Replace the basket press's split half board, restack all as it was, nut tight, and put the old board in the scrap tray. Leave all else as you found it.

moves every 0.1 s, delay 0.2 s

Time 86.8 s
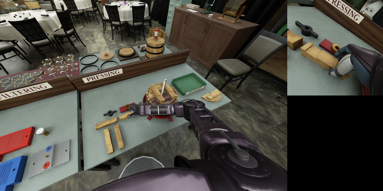C552 R477665337481598492460500592034t513513605i520560605m505560606r491535547l482535543e556597304 E486552

R499488499t500497500i500505500m500506500r500500503l501499505
R500476499499499501500r500500502
R503463500500497501500i500505500l501499503
R506457501502494500500r500500502
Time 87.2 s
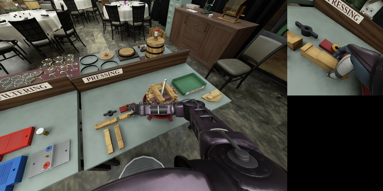C552 R477663337481598492460500592050t513508605i520570605m505571605r492534552l482533547e558596305 E486552

R509457501505488498500r500500502l500500501
R511462501506484497500l500500501
R512468501507481497500r500500502
R513472502507481497500r500500501e519468507
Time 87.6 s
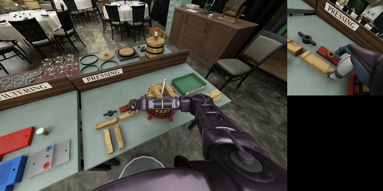C552 R479649338481598493454497589055t513505604i520573605m506574605r492534554l482533549e563589307 E486552

R513475502507480497500e518470505
R513477502507481497500e517471503
R513478502507481497500
R513479502508481497500
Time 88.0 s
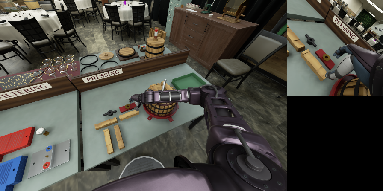C552 R484638339486599498433492574056t513505604i520573605m506574605r492534555l482533550e570578310 E486552

R513480502508480497500
R513482501507480497500
R513482502507481497500
R513482502507481497500
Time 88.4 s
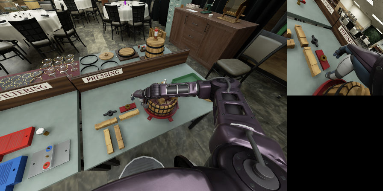C552 R490630340490599506415488551056t513505604i520573605m506574605r492534555l482533550e576566310 E486552

R514482502507480497500
R515483502507480496500e505466500
R516483503508481496500
R516483503508481497500
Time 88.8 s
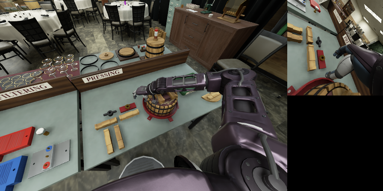C552 R496623341491599513404488526056t513505604i520573605m506574605r492534555l482533550e579554310 E486552

R517483503507481497500
R519484502507480497500
R521485503507480497500
R522486503508480497500
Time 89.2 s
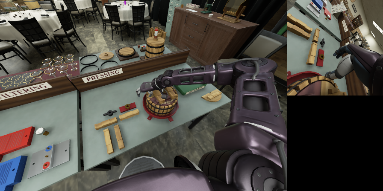C552 R501617343491598520401490505056t513505604i520573605m506574605r492534555l482533550e582549308 E486552

R525488504508480497500
R528490505508481497500e513502489
R532498506506483497500e511502490
R533506507505486498500
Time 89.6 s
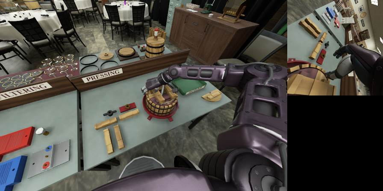C552 R511611345488595528403495475056t513505604i520573605m506574605r492534555l482533550e589551302 E486552

R526515506503491498500
R516520503
R506516501
hold
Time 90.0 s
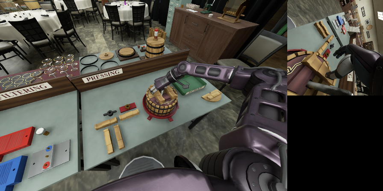C552 R522614348486594531408499460056t513505604i520573605m506574605r492534555l482533550e591554300 E486552

hold
hold
hold
R500508499501501500500t500505500i500495500m500495500
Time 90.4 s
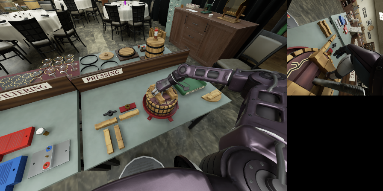C552 R523617348486594531408500460056t513505604i520573605m506574605r492534555l482533550e591555300 E486552

R501516498
R501521498t500505500i500495500m500495500
R500517499t500505500i500495500m500495500
R499511499t500505500i500495500m500495500
R499504499i500495500m500495500
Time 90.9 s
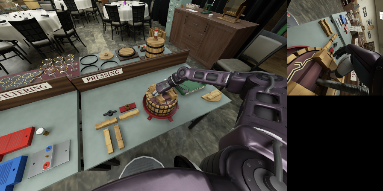C552 R524623348486594532408500460046t513510604i520568605m505569605r492534555l482533550e591558300 E486552

Rt499504500i500495500m500495500
Rt499504500i500495500m500495500
Rt500504500i500495500m500495500
Rt500504500i500495500m500495500
